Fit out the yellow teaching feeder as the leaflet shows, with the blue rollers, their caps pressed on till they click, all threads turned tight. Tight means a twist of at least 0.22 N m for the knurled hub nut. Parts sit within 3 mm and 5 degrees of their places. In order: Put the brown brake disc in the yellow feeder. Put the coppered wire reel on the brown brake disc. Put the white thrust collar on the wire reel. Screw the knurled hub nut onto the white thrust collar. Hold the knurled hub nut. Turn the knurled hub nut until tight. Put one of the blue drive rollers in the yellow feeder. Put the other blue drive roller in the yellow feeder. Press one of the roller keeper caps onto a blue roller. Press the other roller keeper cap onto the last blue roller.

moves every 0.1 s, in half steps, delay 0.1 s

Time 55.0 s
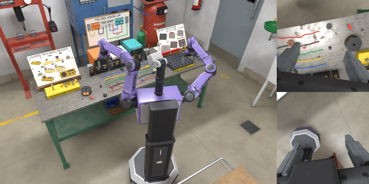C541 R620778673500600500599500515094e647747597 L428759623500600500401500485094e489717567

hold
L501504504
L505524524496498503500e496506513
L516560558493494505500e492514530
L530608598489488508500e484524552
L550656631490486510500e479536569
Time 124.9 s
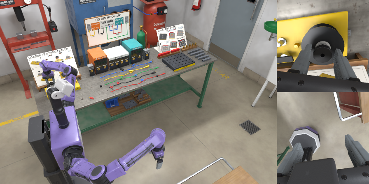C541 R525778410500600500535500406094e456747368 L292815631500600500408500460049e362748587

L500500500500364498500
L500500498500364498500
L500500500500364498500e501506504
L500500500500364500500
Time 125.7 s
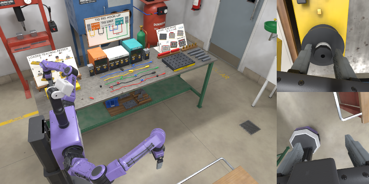C541 R525778410500600500535500406094e456747368 L292815631500600500546500411049e363750588

L500500500500364500500e500502502
L500500500500370498500
L500500498500404498500
L500500500500446500500
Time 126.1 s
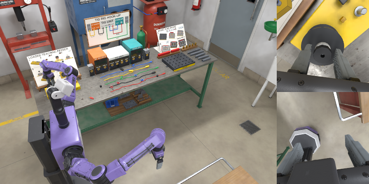C541 R525778410500600500535500406094e456747368 L292815631500600500595500468049e363750588

L500500498500480500500
L500500500
hold
L500500500500500500460
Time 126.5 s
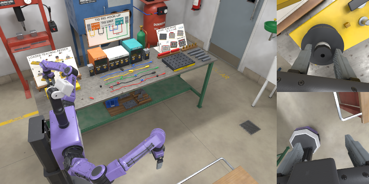C541 R525778410500600500535500406094e456747368 L292815631500600500597500477049e363749587

L500500500500500500460
L500500500500500500463
hold
L500500500500508500500e505506503
L500500500500546500500e505506503
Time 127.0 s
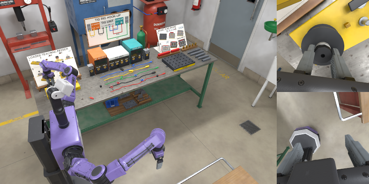C541 R525778410500600500535500406094e456747368 L292815631500600500597500476037e363750588

L500500500500592502500
L500500500500626502500
L500500500500636500500e500498498
L500500500500638500500
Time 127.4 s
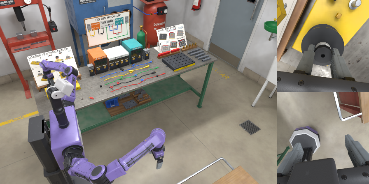C541 R525778410500600500535500406094e456747368 L292815631500600500564500423037e363749588

L500500500502638500500
L500500500502640500500e502498498
L500500500502640500500
L500500500502638502500
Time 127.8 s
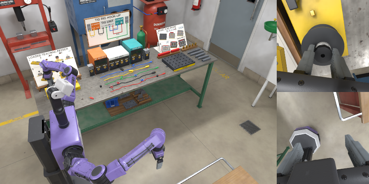C541 R525778410500600500535500406094e456747368 L292815631500600500486500401037e363749588

L500500500502638502500e500496498
L500500500502638500500
L500500500502640500500
L500500500502640500500e498496498
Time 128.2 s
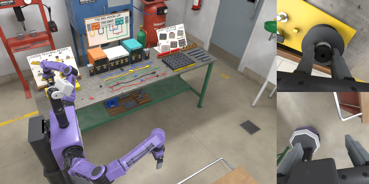C541 R525778410500600500535500406094e456747368 L292815631500600500417500444037e362748587

L500500500500640500500
L500500500500638500500
L500500500500638500500e497494496
L500500500500638500500
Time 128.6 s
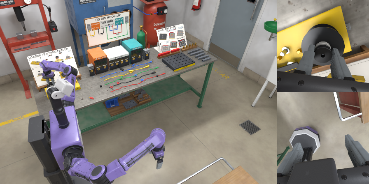C541 R525778410500600500535500406094e456747368 L292815631500600500403500524037e362747586

L500500500500640500500e498496498
L500500500500640500500
L500500500500640500500e497496496
L500500500500638500500
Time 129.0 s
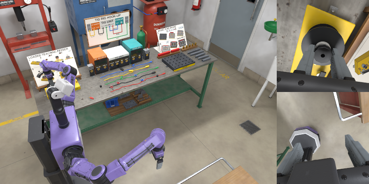C541 R525778410500600500535500406094e456747368 L292815631500600500453500588037e361746586

L500500500500638500500
L500500500500640500500e497494496
L500500500500632500500
L500500500500594500500
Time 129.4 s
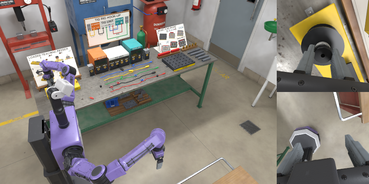C541 R525777410500600500535500406094e456747368 L292815631500600500534500594037e361745585

hold
hold
hold
hold
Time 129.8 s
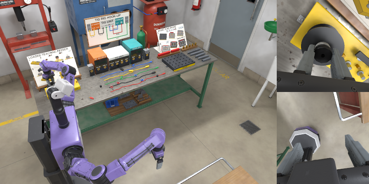C541 R525778410500600500535500406094e456747368 L292815631500600500552500585037e360745585

L500500500500500500512
hold
hold
hold
L500500500500476500500
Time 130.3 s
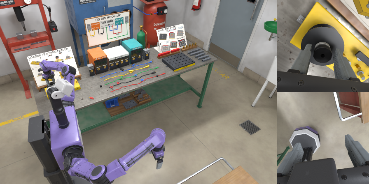C541 R525778410500600500535500406094e456747368 L292815631500600500552500585049e360745585

L500500500500432500500
L500500500500390500500e507508505
L500500500500368500500
L500500498500362500500
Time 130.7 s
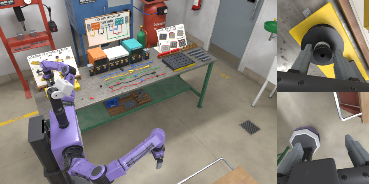C541 R525778410500600500535500406094e456747368 L292815631500600500502500600049e361746585

L500500500500362500500e505508505
L500500500500362500500
L500500500500362498500e505512507
L500500500500362498500
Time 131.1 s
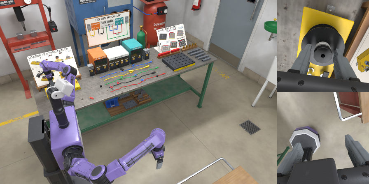C541 R525778410500600500535500406094e456747368 L292815631500600500428500569049e362747586

L500498500500362498500
L500498500500362500500e503506504
L500500500500362500500
L500500500500364500500
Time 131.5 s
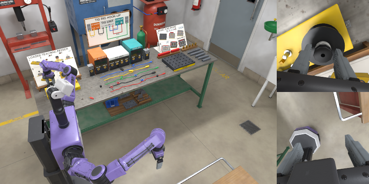C541 R525778410500600500535500406094e456747368 L292815631500600500400500493049e362748587

L500500500500364498500e503506504
L500500500500362498500
L500500498500362498500
L500500500500362500500e502504502
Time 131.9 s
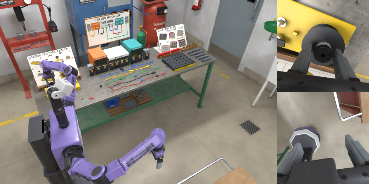C541 R525778410500600500535500406094e456747368 L292815631500600500438500422049e363749587

L500500500500362500500
L500500500500362500500
L500500500500362498500e500506502
L500500500500362498500
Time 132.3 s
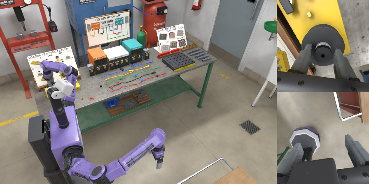C541 R525778410500600500535500406094e456747368 L292815631500600500516500401049e363749587

L500500500500362498500
L500500500500362500500e501504504
L500498500500364500500
L500500498500386500500
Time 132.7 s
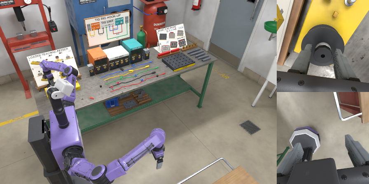C541 R525777410500600500535500406094e456747368 L292815631500600500584500446049e363750588

L500500500500426500500
L500500500500464500500
hold
hold
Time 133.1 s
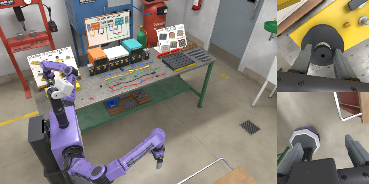C541 R525778410500600500535500406094e456747368 L292815631500600500597500477049e363750588

L500500500500500500500
L500500500500500500460
L500500500500500500460
L500500500500500500460
hold
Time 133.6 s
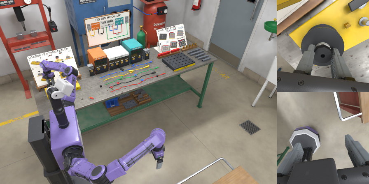C541 R525778410500600500535500406094e456747368 L292815631500600500597500477037e363750588

L500500500500526500500
L500500500500570500500e502504502
L500500500500610500500
L500500500500632500500
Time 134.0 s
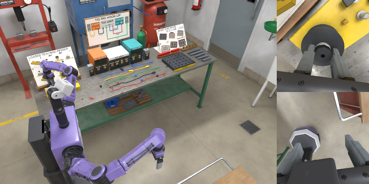C541 R525778410500600500535500406094e456747368 L292815631500600500585500447037e363750588

L500500500500638500500e500498498
L500500500500640502500
L500500500500638502500
L500500500500638500500e500500500
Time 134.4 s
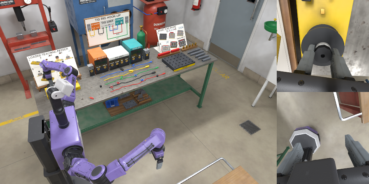C541 R525778410500600500535500406094e456747368 L292815631500600500517500402037e363749587

L500500500502638500500
L500500500502640500500
L500500500502640500500e498496498
L500500500500640500500
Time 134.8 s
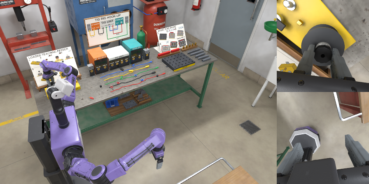C541 R525778410500600500535500406094e456747368 L292815631500600500438500421037e363749587

L500500500500638500500
L500500500502638500500e497494496
L500500500502638500500
L500500500500640500500
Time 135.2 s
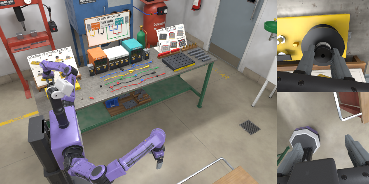C541 R525778410500600500535500406094e456747368 L292815631500600500400500493037e362748587

L500500502500640500500e498498498
L500500502500640500500
L500500500500640500500
L500500500500638500500e497494496
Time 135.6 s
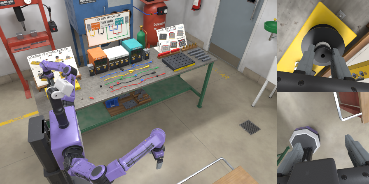C541 R525778410500600500535500406094e456747368 L292815631500600500428500569037e362747586

L502500500500638500500
L502500500500638500500
L502500500500640500500e497492495
L502500500500638500500
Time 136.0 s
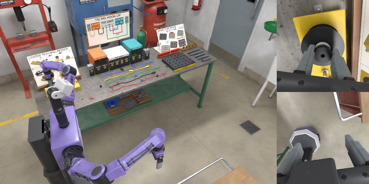C541 R525777410500600500535500406094e456747368 L292816631500600500503500600037e361746585

L502500500502614500500
L502500500502568500500
L502500500502528500500
hold
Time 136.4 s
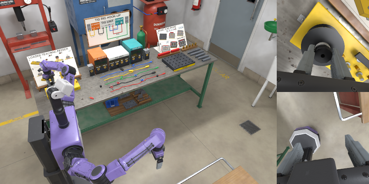C541 R525777410500600500535500406094e456747368 L292816631500600500552500586037e360745585

hold
hold
L502500500500500500512
hold
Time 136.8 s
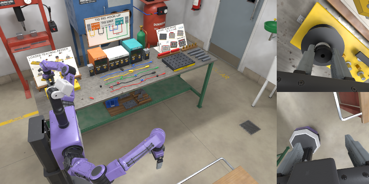C541 R525777410500600500535500406094e456747368 L292816631500600500552500585049e360745585

hold
hold
L498500500502474500500e503506504
L498500500500430500500
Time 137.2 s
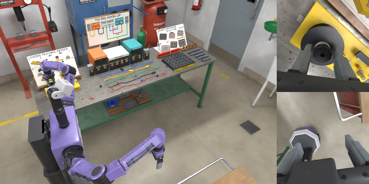C541 R525778410500600500535500406094e456747368 L292816631500600500550500587049e360745585

L500500500500388500500
L500500500500368500500e505510507
L500500498500364500500
L500500498500362498500
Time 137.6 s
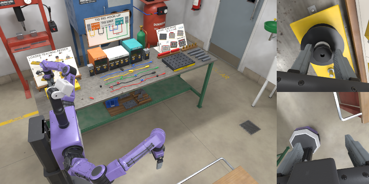C541 R525778410500600500535500406094e456747368 L292816631500600500481500598049e362746586

L500500500500362498500e503508505
L500500500500362498500
L500498500500362500500
L500500500500362500500e505508503
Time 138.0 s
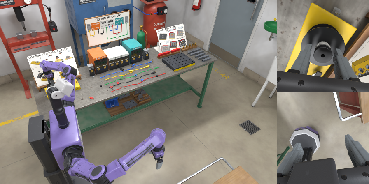C541 R525778410500600500535500406094e456747368 L292816631500600500415500552049e362747586

L500498500500362500500
L500500500500362498500
L500498500500364498500e501506504
L500500500500364498500
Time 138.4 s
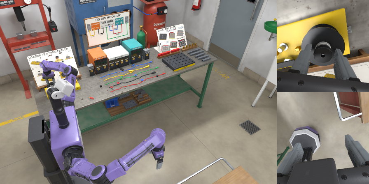C541 R525778410500600500535500406094e456747368 L292815631500600500404500472049e362748587

L500500500500362500500
L500502500500362500500e503504504
L500500500500362500500
L500500498500362498500
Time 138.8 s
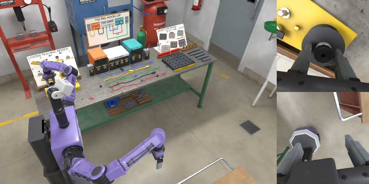C541 R525778410500600500535500406094e456747368 L292816631500600500456500410049e363749587

L500500500500362498500e500506502
L500500500500362498500
L500500500500362500500
L500500500500362500500e502504502
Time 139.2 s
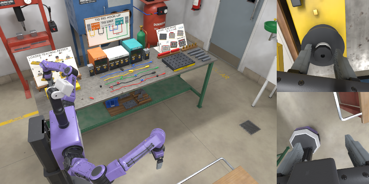C541 R525778410500600500535500406094e456747368 L292816631500600500537500407049e363750588

L500500500500362500500
L500500500500362500500
L500498500500386500500e502502502
L500498500500426500500
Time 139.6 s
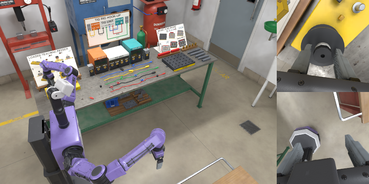C541 R525778410500600500535500406094e456747368 L292816631500600500593500462049e363750588

L500500500500464500500
L500500500
hold
hold
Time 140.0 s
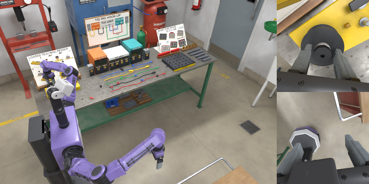C541 R525778410500600500535500406094e456747368 L292816631500600500597500478049e363750588

L500500500500500500460
L500500500500500500460
L500500500500500500460
L500500500500502500490
L500500500500526500490
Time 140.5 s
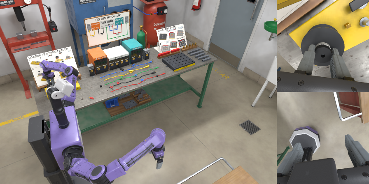C541 R525778410500600500535500406094e456747368 L292815631500600500597500478035e363750588

L500500500500570500490
L500500500500610500500e500500500
L500500500500632500500
L500500500500638500500
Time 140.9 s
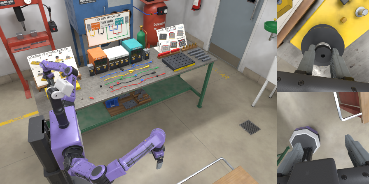C541 R525778410500600500535500406094e456747368 L292816631500600500579500439034e363750588

L500500500500640500500e500500500
L500500500500640500500
L500500500500638500500
L500500500500638500500e500496498
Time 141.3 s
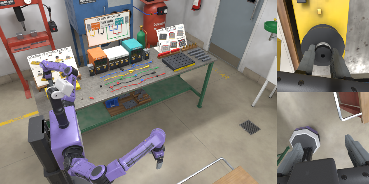C541 R525778410500600500535500406094e456747368 L292816631500600500507500400034e363750588

L500500500500638500500
L500500500502640500500
L500500500502640500500e500498498
L500500500502640500500
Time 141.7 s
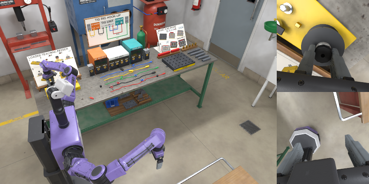C541 R525778410500600500535500406094e456747368 L292816631500600500431500428034e362749587

L500500500502638500500
L500500500502638500500e500496498
L500500500502638500500
L500500500502640500500
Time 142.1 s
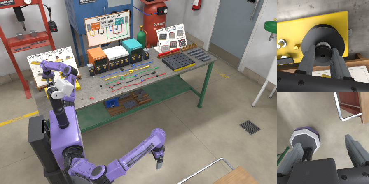C541 R525778410500600500535500406094e456747368 L292816631500600500400500503034e362748587

L500500500502640500500e497494496
L500500500502640500500
L500500500502638500500
L502500500502638500500e497492495
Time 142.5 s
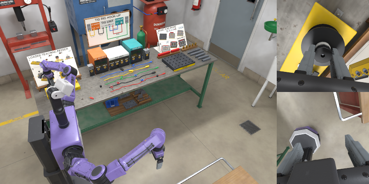C541 R525778410500600500535500406094e456747368 L292816631500600500435500576034e362747586

L502500500502638500500
L502500500502640500500e497494496
L502500500502638500500
L500500500502614500500
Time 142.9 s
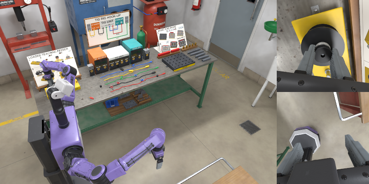C541 R525777410500600500535500406094e456747368 L292816631500600500513500599034e361746586

L500500500502568500500
hold
hold
hold
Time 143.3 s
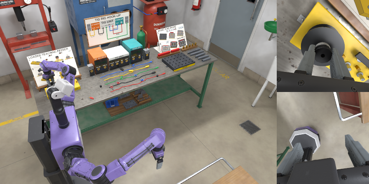C541 R525778410500600500535500406094e456747368 L292816631500600500551500586034e361745585

L502500500500500498514
hold
hold
L500500500502500500500
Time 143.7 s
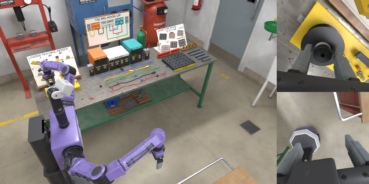C541 R525778410500600500535500406094e456747368 L292816631500600500551500586048e360745585

L500500500502492500500
L500500500500454500500e507506505
L500500500500410500500
L498500500500376500500
